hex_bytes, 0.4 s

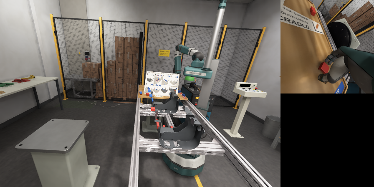R 476 486 1665, 13 99 8, -53 0 85, 48, tips 15 15 124, 21 78 126, 4 78 126. Base. Camera 517, 2 34 94, 100 -5 0

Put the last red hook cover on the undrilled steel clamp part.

800800800800800800A377FE8527F680079D800800790800800800800
